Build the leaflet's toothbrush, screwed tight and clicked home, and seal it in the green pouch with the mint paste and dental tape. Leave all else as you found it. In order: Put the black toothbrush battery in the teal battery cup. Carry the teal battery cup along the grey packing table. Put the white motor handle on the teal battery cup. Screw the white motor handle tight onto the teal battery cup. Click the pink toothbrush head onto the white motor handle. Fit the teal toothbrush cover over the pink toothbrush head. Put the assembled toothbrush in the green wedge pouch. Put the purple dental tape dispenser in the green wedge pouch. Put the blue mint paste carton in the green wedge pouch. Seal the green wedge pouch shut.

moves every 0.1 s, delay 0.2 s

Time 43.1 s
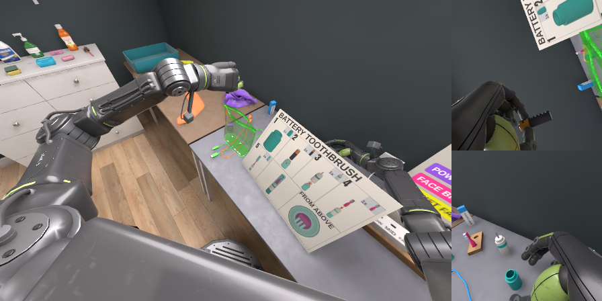C552 R621643361433564537548500588050t515514624i524580625m507579625r490540566l479539560e612594254 L505565375517537591402500518003t517467607i518442608m506456568r490459560l478460555e405567313

R487511507t500504500i500495500m500495500
R489510504t500504500i500495500m500495500
R493505502t500504500i500495500m500495500
Rt500504500i500495500m500495500
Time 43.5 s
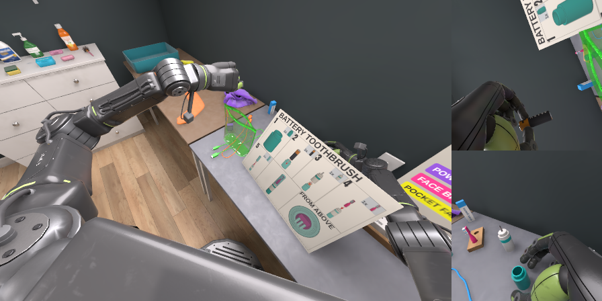C552 R616649364433564537549500587040t515519624i524574625m506574625r490540566l479539560e607596259 L505565375517537591402500518003t517467607i518442608m506456568r490459560l478460555e405567313

Rt500504500i500495500m500495500
Rt500504500i500495500m500495500
Rt500504500i500495500m500495500
Rt500505500i500495500m500495500
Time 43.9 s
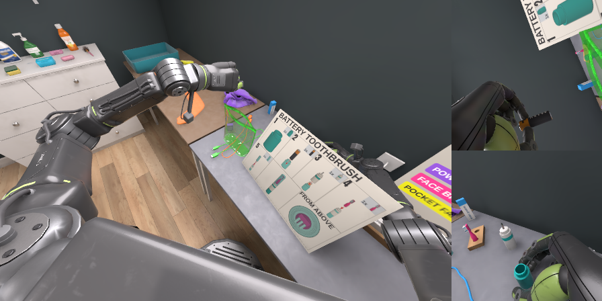C552 R615651365433564538549500587029t515524624i524568625m506567625r490540566l479539560e605597261 L505565375517537591402500518003t517467607i518442608m506456568r490459560l478460555e405567313

Rt500505500i500495500m500495500
Rt499500500i500495500m500499500
Rt500502499i500499499m500498499
Rt500509498i499497499m500496498r500500499l500500499
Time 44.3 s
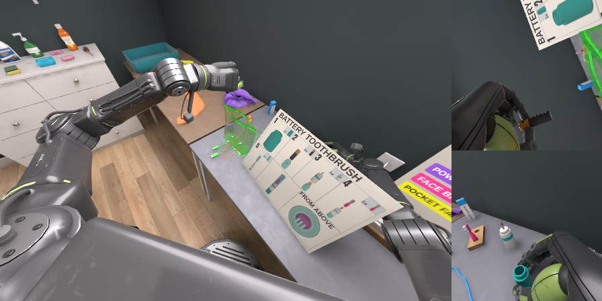C552 R615651365433564538549500587021t515527625i524562626m507563626r490540566l479539560e605597261 L505565375517537591402500518003t517467607i518442608m506456568r490459560l478460555e405567313

Rt501517496i499495498m499493497r500500497l500500497
Rt502520495i499492498m499492497
Ri499492497m499491496r500500497
R499499498i498491497m500490496r500500497l501501497
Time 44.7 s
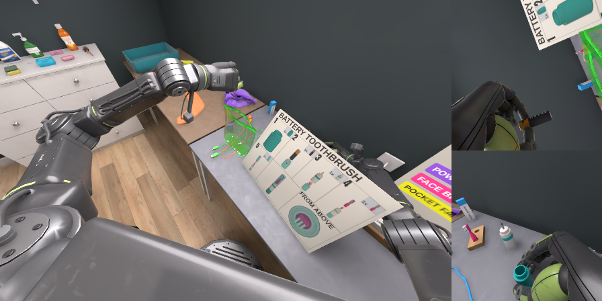C552 R615651365433564538549500587019t515528624i524562625m506563625r490540565l479539558e605597261 L505565375517537591402500518003t517467607i518442608m506456568r490459560l478460555e405567313

Rt501517495r500500497
Rr500500497
Rr500500497l500500498
hold
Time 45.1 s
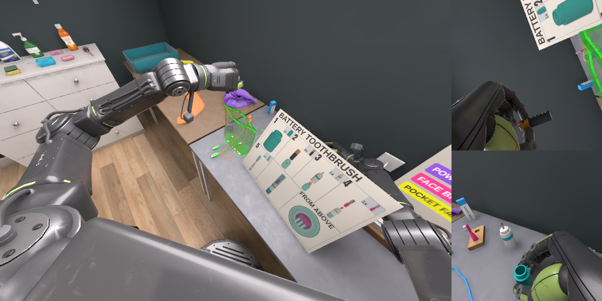C552 R615651365433564538549500587018t515529625i523561625m507562625r490540561l479540555e605597261 L505565375517537591402500518003t517467607i518442608m506456568r490459560l478460555e405567313

R499492497r500501497l500500498
R498480495500499500500
R496470486500496500500
R492467472500492500500r499501499l500501499e528490466
R490467462500489500500e528487462
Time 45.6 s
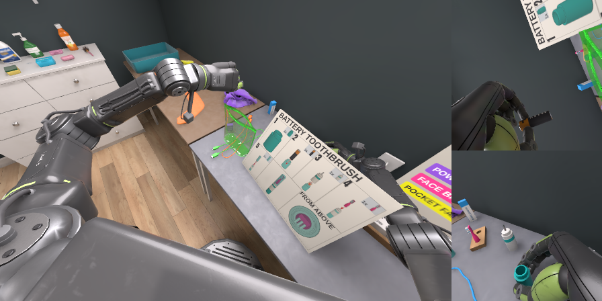C552 R615649364433564537549500587018t515529625i523561625m507562625r490540558l479540553e608596257 L505565375517537591402500518003t517467607i518442608m506456568r490459560l478460555e405567313

R489466459500488500500
R488466460500487501500r500502499l500501499
R488467460500487501500
R489467460500487500500
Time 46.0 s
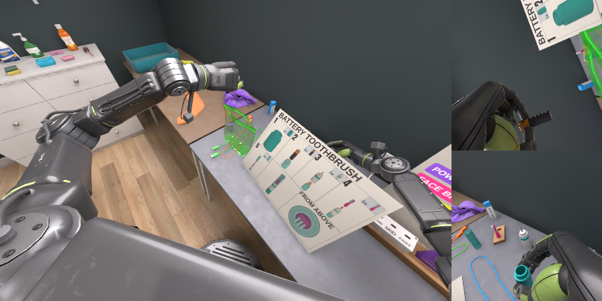C552 R611633350429565527536500593018t515529625i523561625m507562625r490541557l478541552e620591241 L505564375517537591402500518003t517467607i518442608m506456568r490459560l478460555e405567313

R489466460500487500500
R489468463500488501500
R490472468501490501500e509481480
R493480478501493501500
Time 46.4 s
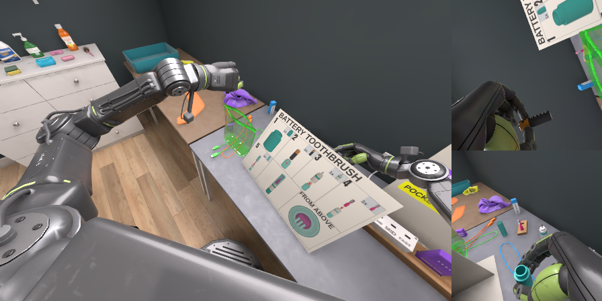C552 R605619332425565513518501598018t515529625i523561625m507562625r490543556l478542551e627583227 L505565375517537591402500518003t517467607i518442608m506456568r490459560l478460555e405567313

R497491490
R499497498
R500498500500499500500
hold
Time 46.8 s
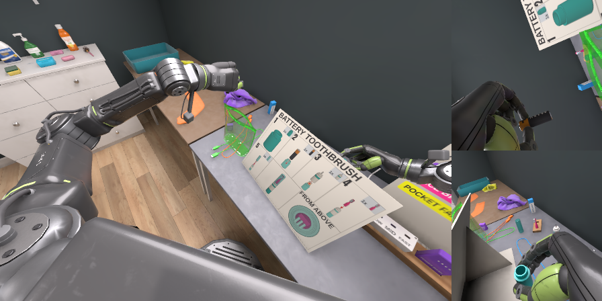C552 R603611322424564506508500600018t515529625i523561625m507562625r490543556l478542551e630577220 L505565375517537591402500518003t517467607i518442608m506456568r490459560l478460555e405567314

hold
B498498497
B494492489
B487485477
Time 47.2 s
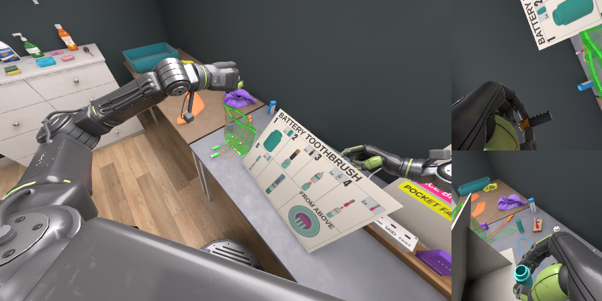C552 R603611322424564505507500600018t515529625i523561625m507562625r490543556l478542551e630577221 L505565375517537591402500518003t517467607i518442608m506456568r490459560l478460555e405567314

B479477465
B472469454
B467463445
B463459438
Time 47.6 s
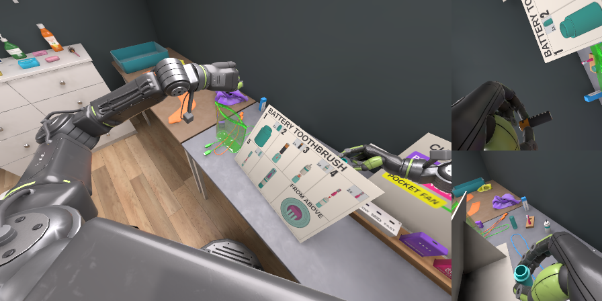C553 R603611321424565505507501600018t515529625i523561625m507562625r490543556l478542551e631577218 L505565374517538591402501518003t517467607i518442608m506456568r490459560l478460555e406567311

B459456432
B456454429
B455453427
B455452427
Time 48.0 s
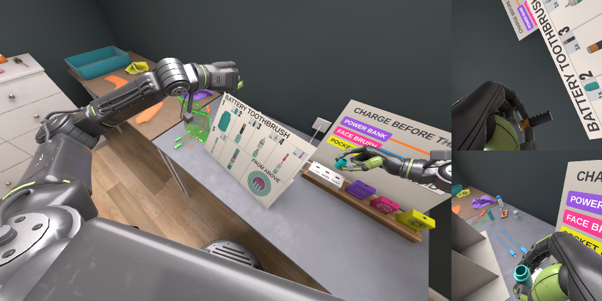C552 R603611322424564505507500600018t515529625i523561625m507562625r490543556l478542551e631577213 L505564374517537591402500518003t517467607i518442608m506456568r490459560l478460555e409567313

B457454429
B460457433
Rt500518495i499492498m499491497 B464461440
B469466449
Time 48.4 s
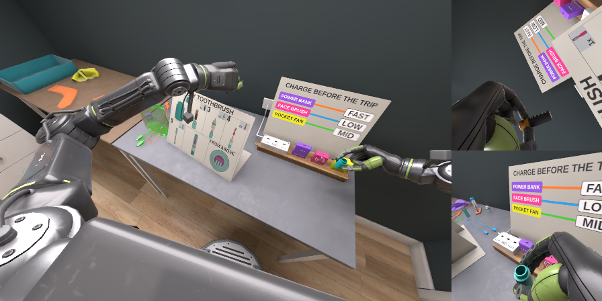C552 R602611322423564505507500600018t515529625i523561625m507562625r490543556l478542551e629577221 L504564375517537591402500518003t517467607i518442608m506456568r490459560l478460555e404567314

B475472458
B481479468
B488487480
hold
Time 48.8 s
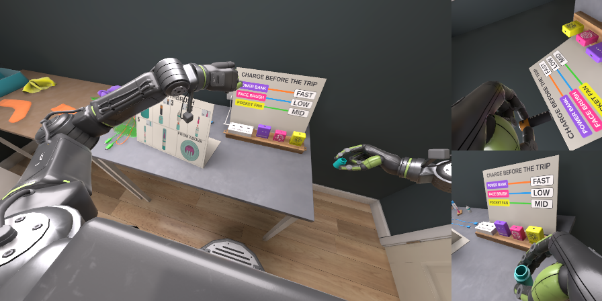C552 R602611323424564505507500600018t515529625i523561626m506563626r490543556l478542551e629577219 L504564376517537591402500518003t517467607i518442608m506456568r490459560l478460555e406567314

hold
hold
hold
hold
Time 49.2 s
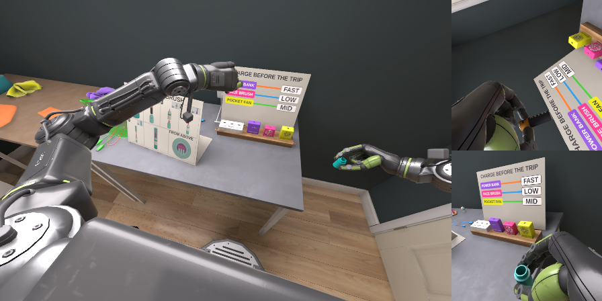C552 R602611323424564505507500600018t514529625i523561626m506563626r490543556l478542551e629577222 L504565376517537591402500518003t517467607i518442608m506456568r490459560l478460555e404567314

hold
hold
hold
hold
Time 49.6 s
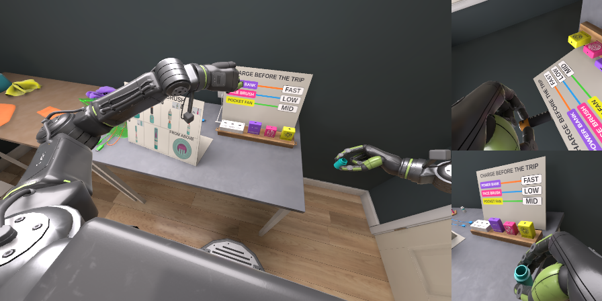C552 R603611322424564505507500600018t514529625i523561626m506563626r490543556l478542551e630577221 L505565375517537591402500518003t517467607i518442608m506456568r490459560l478460555e405567314

hold
R485507501500496500500 L509499487
R471515502500492500500 L520499473501501499500
R462521503500489500500 L528499464501502498500
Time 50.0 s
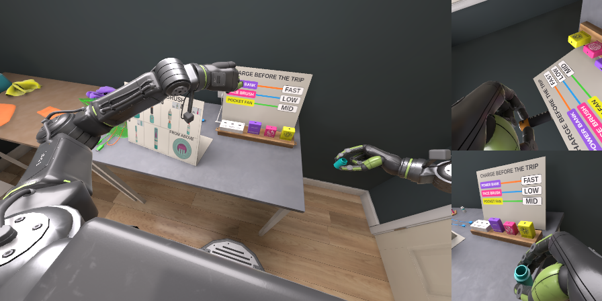C552 R603611322424564505507500600018t514529625i523561626m506563626r490543556l478542551e630577221 L505565375517537591402500518003t517467607i518442608m506456568r490459560l478460555e405567314

R458523504500488500500 L532499460501502498500
R456525504500487500500 L534500458501502499500
R456525504501487499500t502517494m500490496 L535501458500502499500
R456524504501488499500 L534503458500502499500
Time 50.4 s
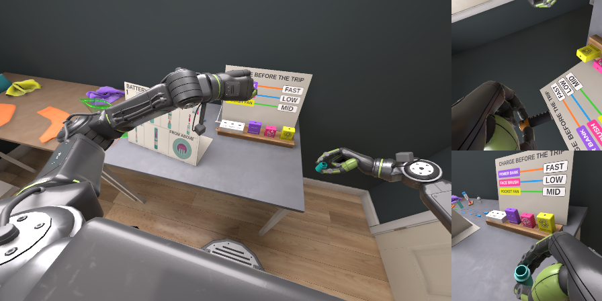C552 R588620323423564493492501600018t514529625i523561626m506563626r490543556l478542551e626585228 L516564361520536591402502520003t517467607i518442608m506456568r490459560l478460555e413572317

R456524504500488500500e483517526 L533508458501503498500
R456524504500487500500 L531516461
R456524505501487500500 L528526464501502499500
R455524505501488499500 L522536470501503499500
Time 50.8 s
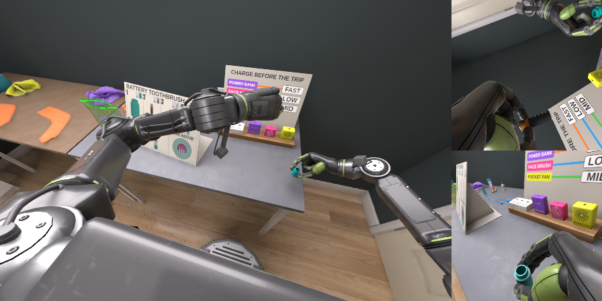C552 R568632325426564479472500596018t515529624i523561626m507563626r490543556l478542551e619594238 L532567343524535591403504524003t517467607i518442608m506456568r490459560l478460555e430578322

R457523504500489499500 L516544477501503498500
R469521502500492499500 L510549485501502498500
R483519501500495500500 L505552491501502499500e489529479
R493515501 L501554496501503499500e482525478
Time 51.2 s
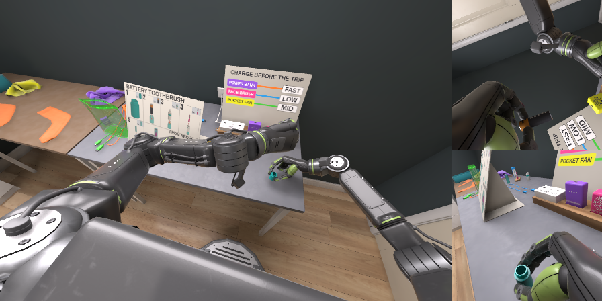C552 R549643326432564465454500589018t515529624i523561626m507563626r490543556l478542551e608602250 L542582330527533590404506527003t517467607i518442608m506456568r490459560l478460555e440591317

R498511499 L499554499501503498500e480524476
R500506499 L499554499501503498500e483522475
L499553499502503499500e487520474
L498551499e490519475
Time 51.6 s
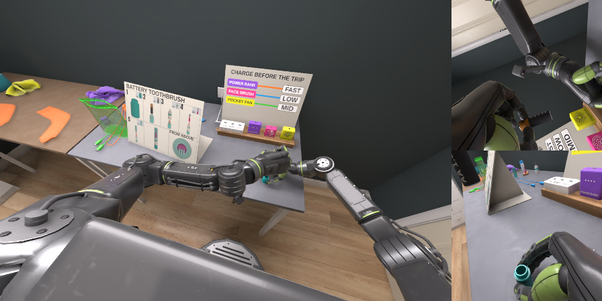C552 R545650327433564462450500587018t515529624i523561626m507563626r490543556l478542551e603605253 L545605328531531590405508530003t517467607i518442608m506456568r490459560l478460555e434603307

L498546499500502499500e494517477
L499535499
L499523500
L499511500
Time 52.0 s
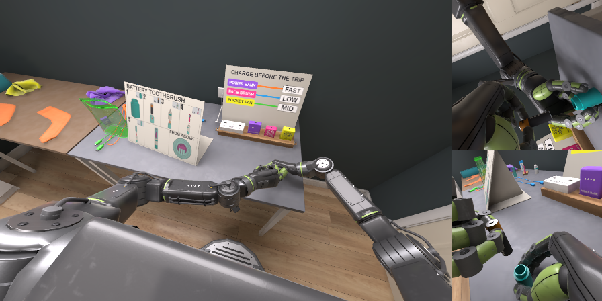C552 R545651327433564462450500587018t515529624i524561626m507562626r490543556l478542551e603605253 L545625328534529589406508533003t517467607i518442608m506456568r490459560l478460555e429612296

hold
hold
hold
hold
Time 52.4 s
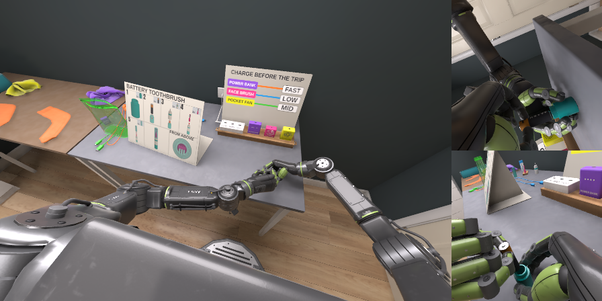C552 R545651327433564462450500587018t515529624i524561626m507562626r490543556l478542551e603605253 L545634328535529589406509534003t517467607i518442608m506456568r490459560l478460555e429615292

hold
L499499500
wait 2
R500501499 L502499501500500501500
R500502499 L504498503
R500503499 L503498502
hold
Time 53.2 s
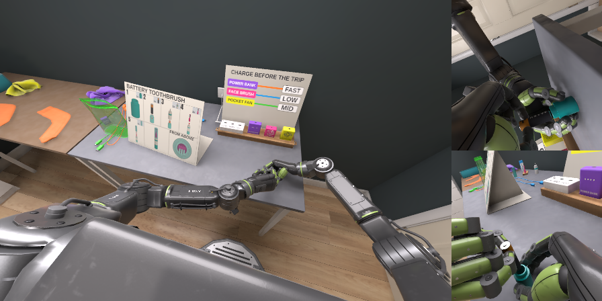C552 R546651327433564462450500587018t515529624i524561626m507562626r490543556l478542551e603605253 L545634328535530589406508534003t517467607i518442608m506456568r490459560l478460555e430614293

hold
hold
hold
L500500500
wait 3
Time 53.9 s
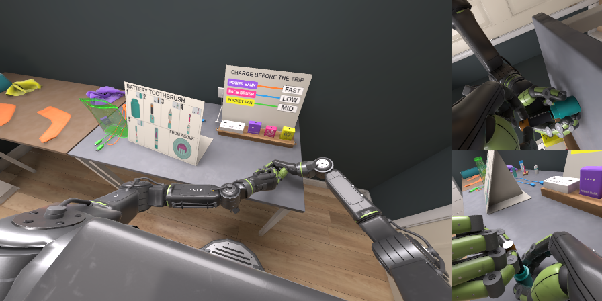C552 R546651327433564462450499587018t516529624i524561626m507562626r490543556l478542551e603605254 L546634329535530589406508534003t517467607i518442608m506456568r490459560l478460555e431614294

L499500499
L500501498
L500503498
L500505499
L499508500
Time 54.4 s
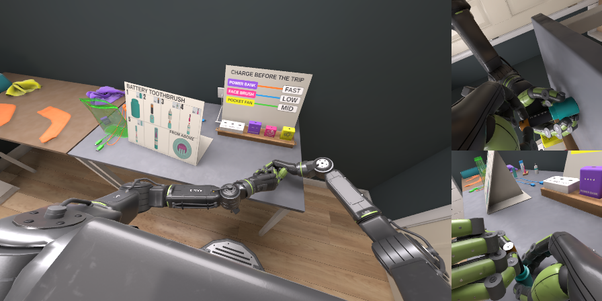C552 R546651327433564462450499587018t516529624i524561626m507562625r490543556l478542551e603605254 L546635329535530589406508534003t517467607i518442608m506456568r490459560l478460555e431615293

L499509499
L499511499
L499510500
L499506500
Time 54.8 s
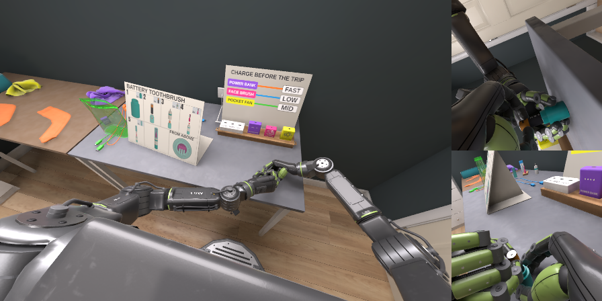C552 R546651327433564462450499587018t516529624i524561626m507562625r490543556l478542551e603605254 L546639328535530589406508534003t517467607i518442608m506456568r490459560l478460555e431616291

hold
hold
hold
L499500499t500499500i500502499
L499501499t501500500i500501500
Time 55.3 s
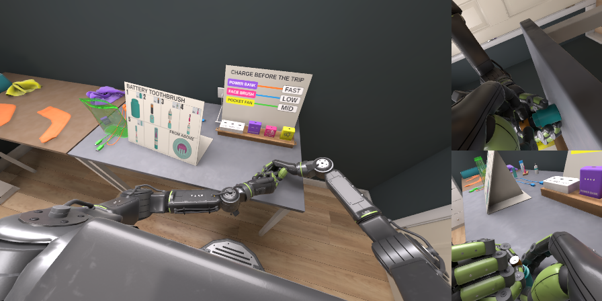C552 R545651327433564462450499587018t516529624i524561626m507562625r490543556l478542551e603605254 L546641329534530589406508534003t517467607i518442608m506456568r490459560l478460555e431617289

Rt500517496m499490496 Lt500502500i500498500
L500500500t500504500i500496500
Lt499511499i499488499m500500502r500500502l500500501
Lt499509499i498486499m500501504l501501502
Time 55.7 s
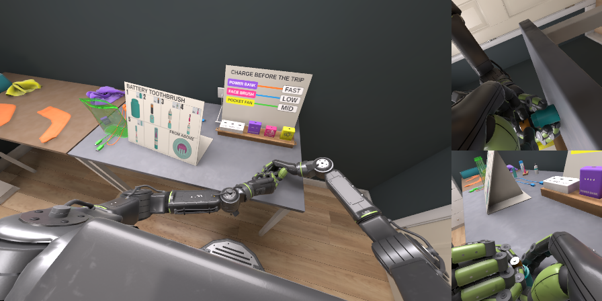C552 R545651327433564462450499587018t516529624i524561626m507562625r490543556l478542551e603605254 L546642329534530589406508534005t518468607i518441608m506456568r490459560l478460555e431618289

L499499499t499507500m500501505r500500503l501501503
Li499492500
Lm500500502r500500502l500500502
Lm500500501r500500502l500500502
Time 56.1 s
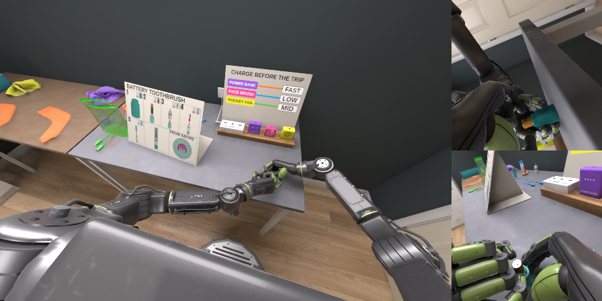C552 R546651327433564462450499587018t516529625i524561626m507562625r490543556l478542551e603605254 L546642329535530589406508534021t517478606i517427607m506457572r490459563l479461557e431618289

Rt500513496i499494498m499493497 L500498499t500502500i500497500m500500501
Rt500504499i500498499m500497499 L498489494
Rt500499500i500501500m500501500 L495479488r500501501
Rt500497500i500503500m500503500 L492474486499500501500i500501500
Rt500495500i500505500m500505500 L491473488496500501500i500503500e492487516
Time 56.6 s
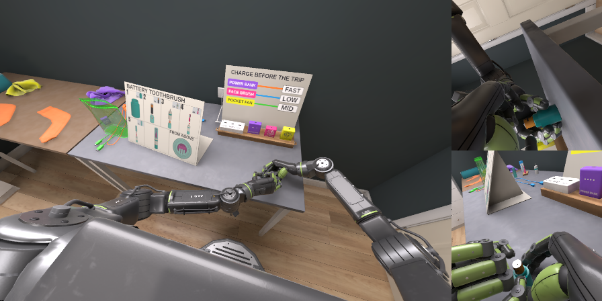C552 R546651327433564462450499587018t516528625i524561626m506562625r490543556l478542551e603605254 L546641328535530589406508534024t517479607i516424607m506457574r490459565l479461559e431617289

Rt499484500i500518500m500518500r500500503l500499504 L492477494487500500500e493481524
R501499500t499484500i500518500m499523500r500499504l500499503 L492482501478501500500e493474529
R508492504t499489500m499524500r500498507l501498506 L491483505474501501500
R515484508500500499500m499516499r500499504l500500503 L490483506473501501500
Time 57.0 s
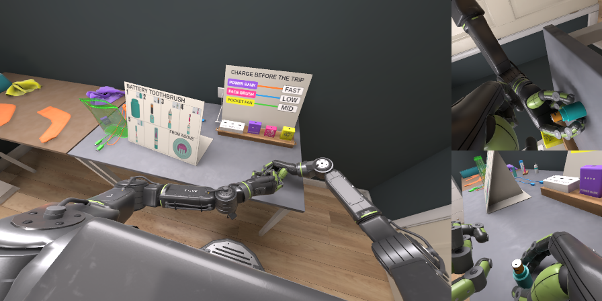C552 R546651327433564462450500587031t516522625i524569626m507567625r490543556l478541551e603605254 L542630323535538586406511533024t517481607i516425607m506457574r490460566l479461559e427612296

R520478510503502497500m500501500r500501503l500500503 L490483506473501500500
R521477508506504494500t500501500m500494501r500500502l500500502 L489482506474500499500
R519479504511507489500m500492501r500500502e523485484 L487480507474500499500
R516482500516509483500 L485478509474500500500
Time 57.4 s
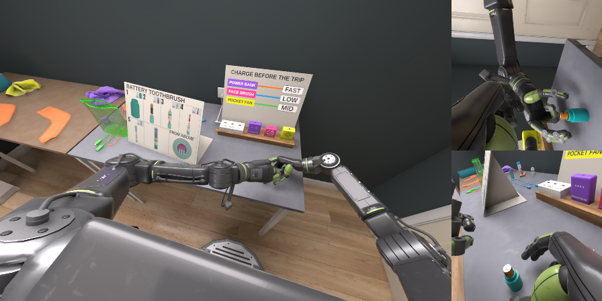C552 R552646330434566464452499587060t515511625i524582626m506590624r490541563l478540557e605602254 L538625324536569563407522528024t517480607i516426607m506457574r490460566l479461559e423597308

R515482498519510481500r500499501l501500501 L479471511481498500500
R514483498520510481500r500499501 L474465511490496500500
R515482498520509481500 L471462511500496501500
R515482499519508481500r500500501l500499501 L471463511505496502500
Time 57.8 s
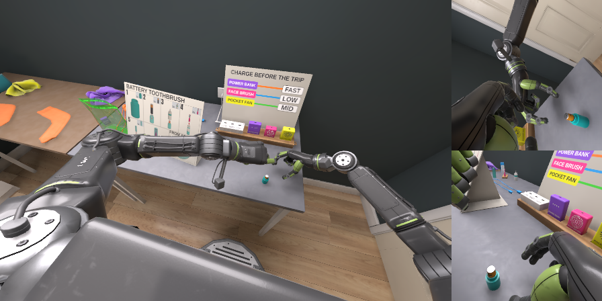C552 R560639332449585488461489592056t515512625i524582626m506583625r490541565l478540558e616595244 L531615328535586537407531518024t517480607i516426607m506457574r490460566l479461559e415580315

R517482499519507481500r500500501 L474466510501496502500
R519481500519507480500 L479473509495497501500
R522479501519507480500 L489484506495498500500
R526477502518507480500 L497494502
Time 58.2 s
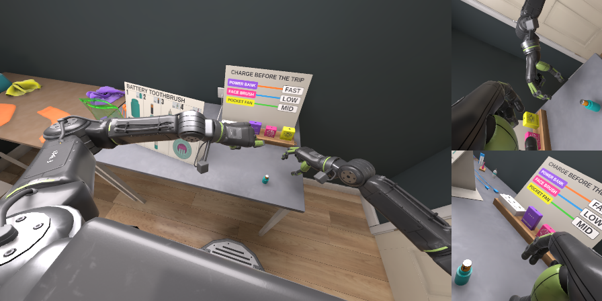C552 R569631334476595520467472590056t515512625i524582626m506583625r490540566l479539559e623590235 L519600333531587539405529512024t517480607i516426607m506457574r490460566l479461559e406569314

R532473504513508484500
R536470505508509490500
R539468506504509496500
R541466507501510501500
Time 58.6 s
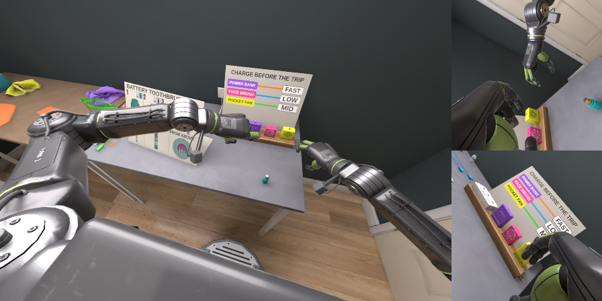C552 R579623335503590543466460585056t515512625i524582626m506583625r490540566l479539560e624590227 L516596335530588536405529509024t517480607i516426607m506457574r490460566l479461559e403565313

R542465507498510506500
R542465507497510508500
R541466506499510505500
R539466506502510501500
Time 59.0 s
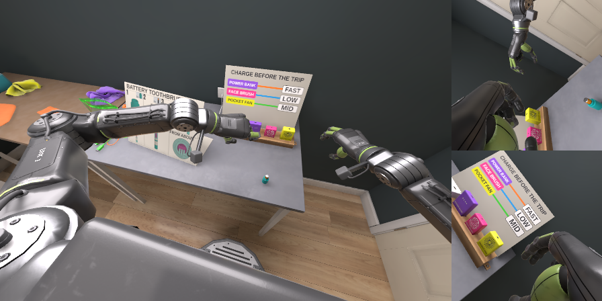C552 R597608339512588546478457588056t515512625i524582626m506583625r490540566l479539560e628581226 L516596335530588536405529509024t517480607i516426607m506457574r490460566l479461559e403565313

R536468505504509495500
R531473504504508491500
R518484502
R504493500501501497500
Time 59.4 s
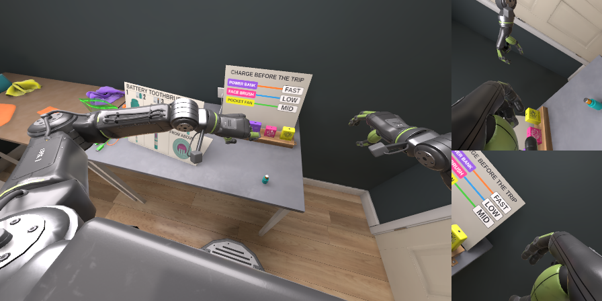C552 R617592342516588545494456589056t515512625i524582626m506583625r490540566l479539560e630575227 L516596334530588536405529509024t517480607i516426607m506457574r490460566l479461559e403565313

R499498499
hold
hold
hold
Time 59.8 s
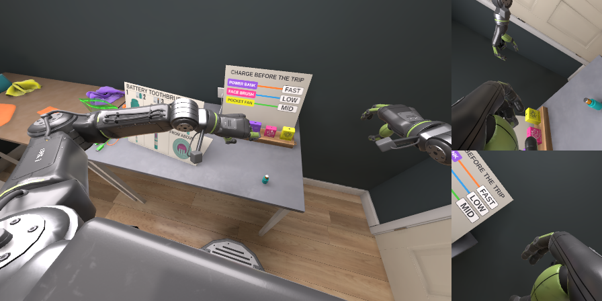C552 R623588343523586546495454589056t515512625i524582626m506583625r490540566l479539560e630574227 L516596334530588536405529509024t517480607i516426607m506457574r490460566l479461559e403565313

R498500500
hold
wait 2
B501502503
B505507513
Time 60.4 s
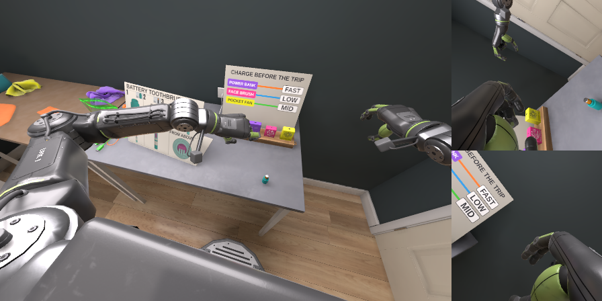C552 R622589343524586546495454589056t515512625i524582626m506583625r490540566l479539560e630574227 L516596334530588536405529509024t517480607i516426607m506457574r490460566l479461559e403565313

B510515528
R496499502500500500500 B514523542
B517530554
B520535563
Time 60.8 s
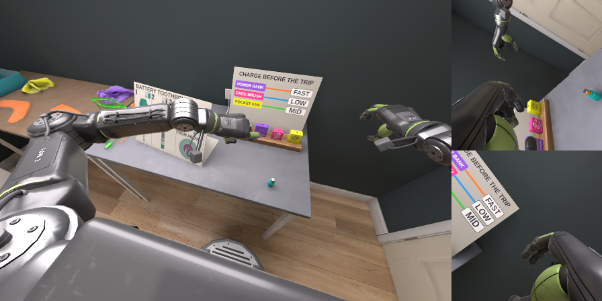C552 R622589344523586546495454589056t515512625i524582626m506583625r490540566l479539560e630575226 L515596335530588536405528510024t517480607i516426607m506457574r490460566l479461559e404565315

B522538569
B523539571
L500498497 B523539571
B521537567
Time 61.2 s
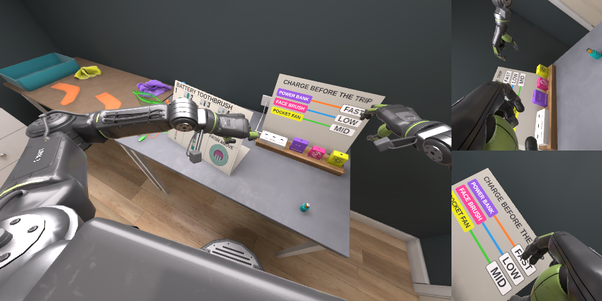C552 R622589343523586546495454589056t515512625i524582626m506583625r490540566l479539560e632575222 L516596335530588536405529509024t517480607i516426607m506457574r490460566l479461559e407565313

B519533560
B516528551
B513521540
B509513526
